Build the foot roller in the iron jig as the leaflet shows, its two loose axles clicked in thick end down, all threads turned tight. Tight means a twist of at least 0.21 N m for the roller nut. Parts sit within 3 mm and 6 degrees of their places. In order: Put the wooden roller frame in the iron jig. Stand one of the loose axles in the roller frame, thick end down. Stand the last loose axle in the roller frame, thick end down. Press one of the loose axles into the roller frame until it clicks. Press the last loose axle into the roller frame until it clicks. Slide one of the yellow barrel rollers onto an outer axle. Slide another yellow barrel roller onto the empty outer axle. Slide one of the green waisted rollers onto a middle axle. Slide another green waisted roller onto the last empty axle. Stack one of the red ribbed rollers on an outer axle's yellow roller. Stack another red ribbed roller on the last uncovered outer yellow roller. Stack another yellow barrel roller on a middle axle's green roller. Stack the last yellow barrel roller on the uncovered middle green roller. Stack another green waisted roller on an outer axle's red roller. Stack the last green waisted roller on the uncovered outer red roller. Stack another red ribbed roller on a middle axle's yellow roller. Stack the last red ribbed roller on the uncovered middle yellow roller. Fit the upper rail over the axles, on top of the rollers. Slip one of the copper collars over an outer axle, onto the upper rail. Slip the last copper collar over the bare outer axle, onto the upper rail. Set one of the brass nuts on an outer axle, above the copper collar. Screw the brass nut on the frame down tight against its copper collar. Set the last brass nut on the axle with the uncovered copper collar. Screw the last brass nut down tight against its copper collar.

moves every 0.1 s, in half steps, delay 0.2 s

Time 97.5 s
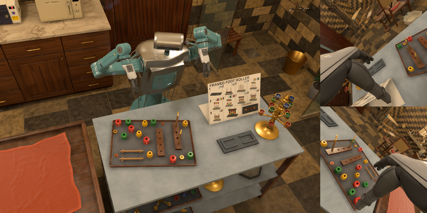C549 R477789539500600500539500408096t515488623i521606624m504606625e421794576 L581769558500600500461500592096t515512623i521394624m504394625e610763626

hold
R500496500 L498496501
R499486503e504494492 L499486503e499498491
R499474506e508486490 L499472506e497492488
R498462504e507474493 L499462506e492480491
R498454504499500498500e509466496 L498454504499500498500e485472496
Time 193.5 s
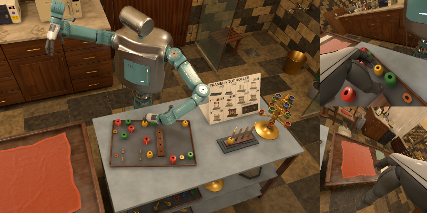C549 R368743560500600500465500406096t515488623i521606624m504606625e359752623 L505847519513588546596500473058t515490624i524417626m506417625e573800530

L487524506
L497510502500502500500
L500502500
hold
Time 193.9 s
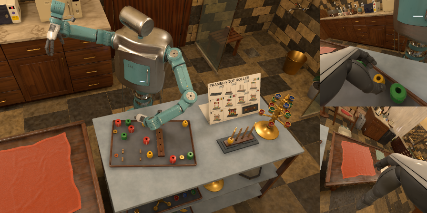C549 R368743561500600500465500406096t515488623i521606624m504606625e359752623 L498853522520585549593500462058t515490624i524417626m506417625e565803528

L500502500t500496500i500502500m500503500
L500510500t500494500i500505500m500505500
L501520502m500505500
L501530502t500495500i500505500m500505500
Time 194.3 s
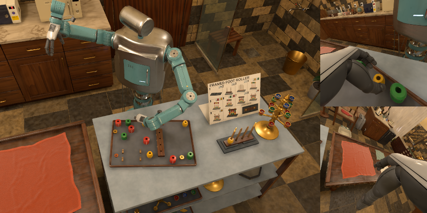C549 R368743561500600500465500406096t515488623i521606624m504606625e359752623 L497854522520585549592500462056t515488624i524418626m506418625e565804528

L501538502t500496500i500505500m500505500
L499536503t500496500i500506500m500505500
L498526501t500496500i500506500m500505500
L500514500t500496500i500506500m500505500
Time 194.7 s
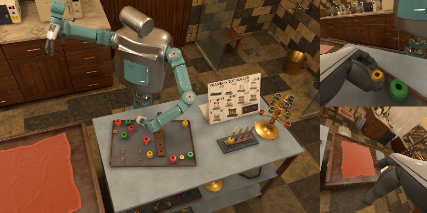C549 R368743561500600500465500406096t515488623i521606624m504606625e359752623 L498860523520585549593500462043t515482624i524424626m506424625e563807529

Lt500496500i500506500m500505500
L500500500t500496500i500506500m500505500
Lt500499500i500502500m500501500
Lt500492499i499504499m500503499
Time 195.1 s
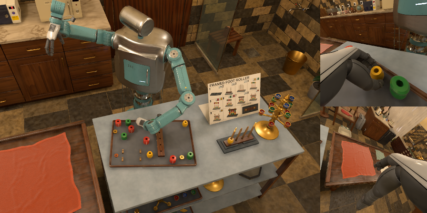C549 R368743561500600500465500406096t515488623i521606624m504606625e359752623 L498863523520585549593500462034t515479625i524430626m506430626e563808530

Lt501484496i499507497m500506497
Lt502479495i498510497m500509497
hold
L500496500t502480495i499511498m499509497
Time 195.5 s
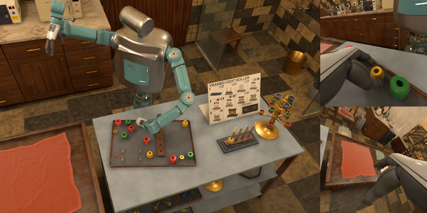C549 R368743561500600500465500406096t515488623i521606624m504606625e359752623 L498863523520585549593500462031t515478624i524432625m507431625e563808530

L500480500
L502460499500498500500
L506438498500496500500
L519422497500490500500e542462498
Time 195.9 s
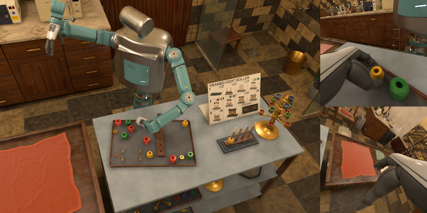C549 R368743561500600500465500406096t515488623i521606624m504606625e359752623 L498859523520585549593500463031t515478624i525432626m506431625e564806529

L555426485500470500500e583452517
L590440476502452499500
L611448472503442501500
L616454473501438502500
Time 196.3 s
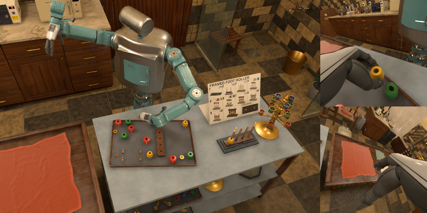C549 R368743560500600500465500406096t515488623i521606624m504606625e359752623 L508844520510585552598500482031t515477624i525432626m506431625e581797533

L616454473500438500500
L614454472500438500500
L614454472500438500500
L615454474502438499500
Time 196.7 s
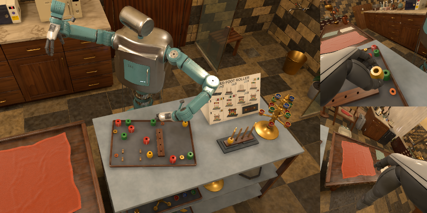C549 R368743561500600500465500406096t515488623i521606624m504606625e359752623 L532834514485585550596500528031t515477624i525432626m506431625e604785551

L616456475502438499500
L617458477500436500500
L618462482500436500500e523438585
L619464483500436500500e516452581
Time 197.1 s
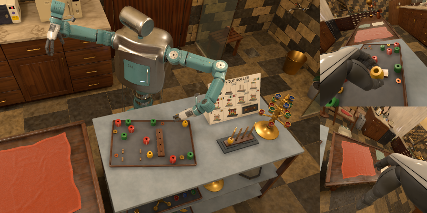C549 R368743561500600500465500406096t515488623i521606624m504606625e359752623 L559823507461585536568500573031t515477624i525432626m506431625e614769570

L617470484500438500500
L616472487500438500500e505472569
L615476493500436500500e505488569
L615478495502436499500e502492564
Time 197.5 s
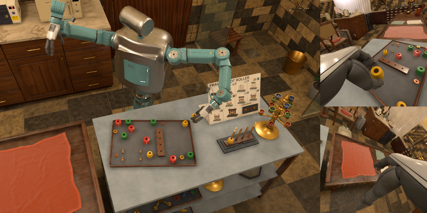C549 R368743561500600500465500406096t515488623i521606624m504606625e359753623 L581817504450585517533500594031t515477624i525432626m506431625e616760586

L615482495501436497500e500492553
L614486498499436498500
L614490501500436500500
L615494503500436500500
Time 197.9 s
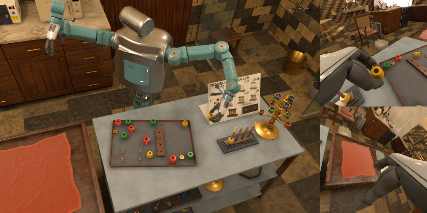C549 R368743560500600500465500406096t515488623i521606624m504606625e359752623 L606813502447585492485500599031t515477624i525432626m506431625e616758599

L613494504499436498500
L612496505501436497500
L613498506502436499500
L613500506500436500500
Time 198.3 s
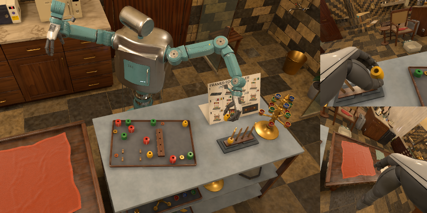C549 R368743561500600500465500406096t515488623i521606624m504606625e359752623 L631812502457585469441500581031t515477624i525432626m506431625e614750601

L612502505500436500500
L610502503499436498500
L608502503501438497500e475466416
L600502503502442499500t501480495i497511497m501509498e477482412
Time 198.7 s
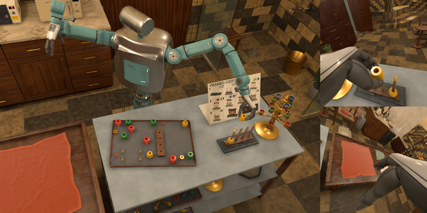C549 R368743561500600500465500406096t515488623i521606624m504606625e359752623 L656811502476585452411500545031t515477624i525432626m506431625e610740591

L573510502500456500500e483496425
L544518502500472500500e490506449
L520514501
hold
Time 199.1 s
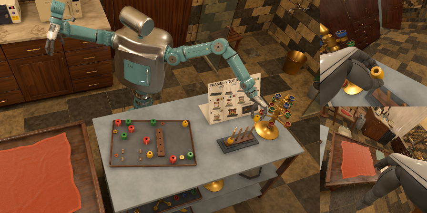C549 R368743560500600500465500406096t515488623i521606624m504606625e359752623 L673813503492585447401500514031t515478624i524432626m507431626e606739576

hold
hold
L500500500
L500500500500498500500
L500508500
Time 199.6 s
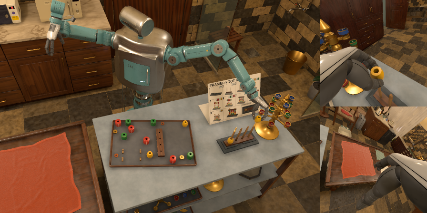C549 R368743561500600500465500406096t515488623i521606624m504606625e359752623 L673814503493585447401500513031t515478624i524432626m507431626e607739575

L500520500502500499500
L501534502
L503542501
L500556500
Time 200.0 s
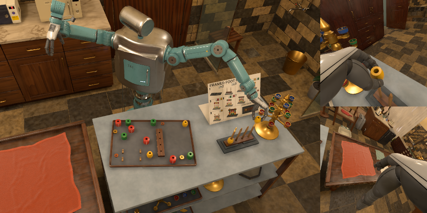C549 R368743561500600500465500406096t515488623i521606624m504606625e359752623 L673816503494585448401500512031t515478624i524432626m507431626e607740573

L500574500
L500590500
L500594500
L500594500
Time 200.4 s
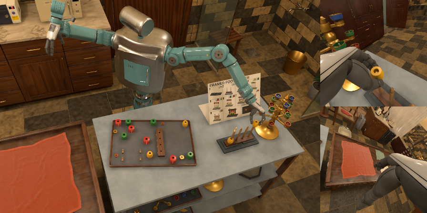C549 R368743561500600500465500406096t515488623i521606624m504606625e359752623 L674833503494585448401500512031t515478624i523432626m507431626e609749568

L500594500500500500500
L500582500
L502562499
L500536500
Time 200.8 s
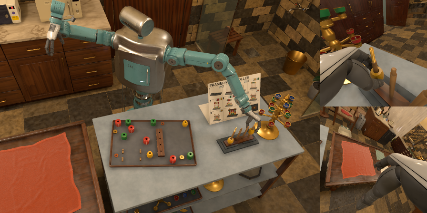C549 R368743561500600500465500406096t515488623i521606624m504606625e359752623 L673850503493585448401500513031t515478624i523432626m507431626e611764564

L500516500
hold
hold
hold
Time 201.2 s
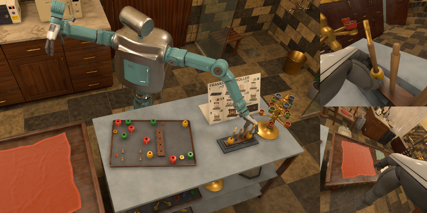C549 R368743561500600500465500406096t515488623i521606624m504606625e359752623 L674857503494585448401500512031t515478624i523432626m507431626e611768563

hold
L500500500t501484497i499508498m500507498
Lt500495499i500503499m500502499
Lt500501500i500499500m500499500
L500498500t500501500
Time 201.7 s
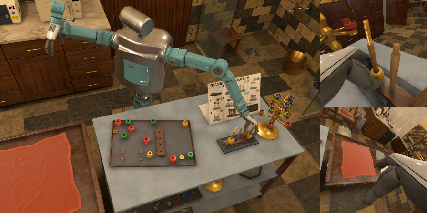C549 R368743561500600500465500406096t515488623i521606624m504606625e359752623 L674857503493585448401500512032t515478625i524432626m507431626e611768563

L500496500t500502500i499498500m500498500
L500492500t500502500i500498500m500498500
L500476500t500505500i500493500m500493500
L500454500t500510500i500488500m500489500
L500422500t500508500
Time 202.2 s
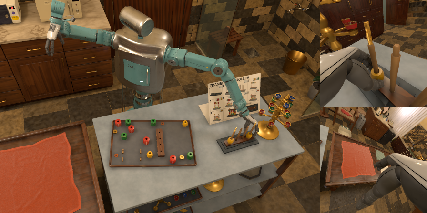C549 R368743561500600500465500406096t515488623i521606624m504606625e359752623 L674856503493585448401500513037t515481625i523429626m507428626e611766563

L500394500t500505500
L500378500
L497380499501502502500
L479396494503516501500
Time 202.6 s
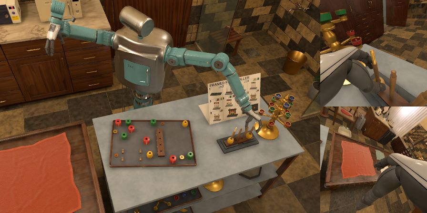C549 R368743561500600500465500406096t515488623i521606624m504606625e359752623 L674834503494585448401500512056t515489625i523418626m507418626e609750567

L461418488506532498500e507468572
L438454479508548497500
L422484473511558498500
L415500470509564496500
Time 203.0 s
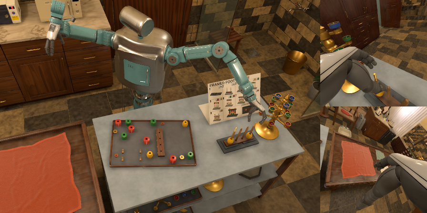C549 R368743561500600500465500406096t515488623i521606624m504606625e359752623 L668817501487587452404500528057t515489625i523418626m507418626e610742582

L415500470508566494500
L413498471507566493500
L412498470507564493500
L412498470506564491500
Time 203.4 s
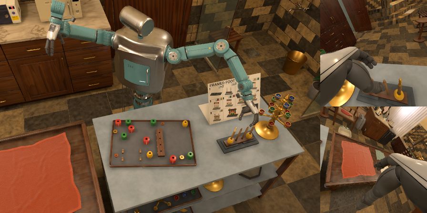C549 R368743561500600500465500406096t515488623i521606624m504606625e359752623 L649816496471591469427500568057t515489625i523418626m507418626e615753590

L413500471506564491500
L413500471503566491500
L412500472503566491500
L409500472501564490500
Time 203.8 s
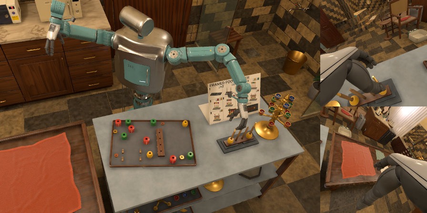C549 R368743561500600500465500406096t515488623i521606624m504606625e359752623 L630816491467594489467500594057t515489625i523418626m507418626e616761586

L410500474501564490500
L407502476499564488500
L406504479498564489500
L403506481496564491500
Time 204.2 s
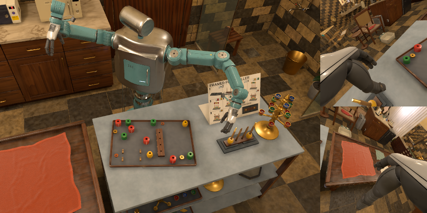C549 R368743561500600500465500406096t515488623i521606624m504606625e359752623 L608816485475597505521500598057t515489625i523418626m507418626e615767576

L400508483495562489500
L397510487493562490500
L397510490492564491500
L395512491490564492500
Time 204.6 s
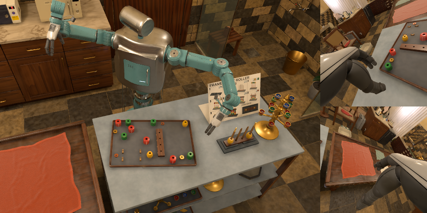C549 R368743561500600500465500406096t515488623i521606624m504606625e359752623 L590818482486598511558500581057t515489625i523418626m507418626e612773564

L392514493490562492500
L388516498488562493500
L383520501487564494500
L382522504486564497500
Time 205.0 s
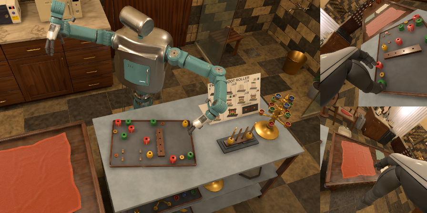C549 R368743561500600500465500406096t515488623i521606624m504606625e359752623 L567821480496600508589500546057t515489625i523418626m507418626e605779552

L380524508487562499500
L381528512486558500500
L381532517487556502500
L382534521485556503500e443526458
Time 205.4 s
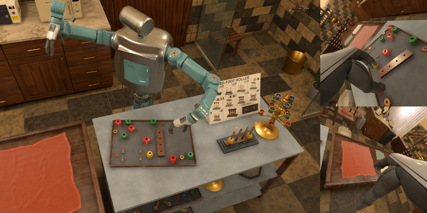C549 R368743561500600500465500406096t515488623i521606624m504606625e359752623 L542826481500600498600500500057t515489625i523418626m507418626e594786541

L383534523486554504500e440524461
L386534523487550506500e437526463
L387534525488550508500
L387534525487550509500
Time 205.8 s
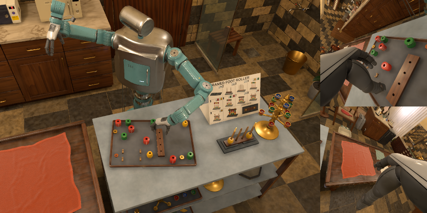C549 R368743561500600500465500406096t515488623i521606624m504606625e359753623 L513834486494599487590500456057t515489625i523418626m507418626e581792532

L386536523487550509500
L386536523489550509500
L387536525491550511500
L389536524492548513500e395514486
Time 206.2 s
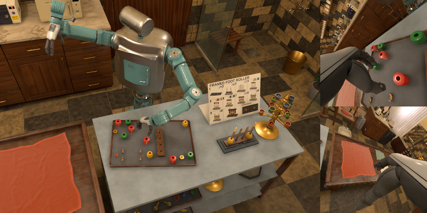C549 R368743561500600500465500406096t515488623i521606624m504606625e359752622 L491840490483597483570500429057t515489625i523418626m507418626e562798525

L396538521493544512500e393508492
L430540513496530508500e421508500
L467540508498514504500
L491524501498504501500
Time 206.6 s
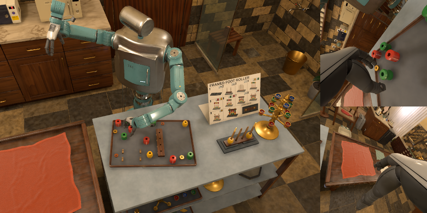C549 R368743561500600500465500406096t515488623i521606624m504606625e359753623 L467850495470594487541500409057t515489625i523418626m507418626e541801524

L500508500498502501500
L500500500
hold
L500502500t500496500i500502500m500503500
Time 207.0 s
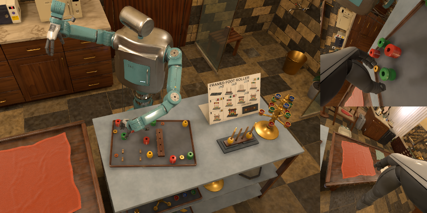C549 R368743561500600500465500406096t515488623i521606624m504606625e359752623 L465853496468594487539500408057t515489625i523418626m507418626e539802524

L501514502t500493500i500504500m500506500
L501526502
L501532502t500495500i500505500m500506500
L501532502t500496500i500505500m500506500
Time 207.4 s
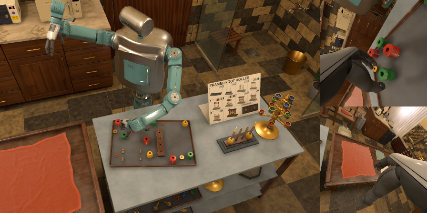C549 R368743561500600500465500406096t515488623i521606624m504606625e359752623 L466855496468594487539500408048t515484625i523421626m507423626e539803525

L501520502t500496500i500506500m500506500
L501506502t500496500i500506500m500506500
Lt500496500i500506500m500506500
L500500500t500500499i500506500m500503500
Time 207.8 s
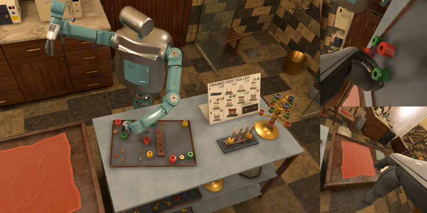C549 R368743561500600500465500406096t515488623i521606624m504606625e359752623 L466860496468594487539500408037t515480625i523427626m507429626e538805526

Li500506499m500501499
Lt500495499i500502499m500503498
Lt501485498i500504499m499506498
Lt502481497i500505499m499508498
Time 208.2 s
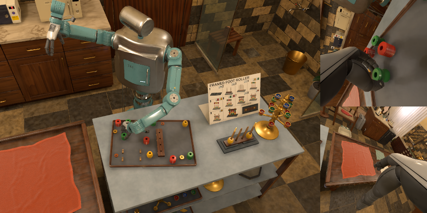C549 R368743561500600500465500406096t515488623i521606624m504606625e359752623 L466860496468594487539500408035t515481624i524432625m507431625e538805526

Lt502484497i499506499
Li499507498
L500496500t501486497
L503480501500498500500
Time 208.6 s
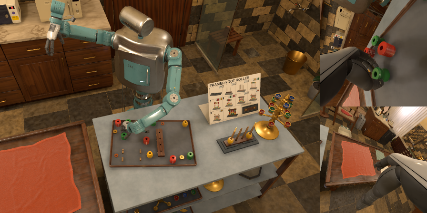C549 R368743561500600500465500406096t515488623i521606624m504606625e359752623 L466860496468594487539500408032t516478624i524431626m506432626e538805526

L512458499500494500500
L543442500500478500500
L579436500500462500500
L605440502500450500500t500485497m500509497e648480519
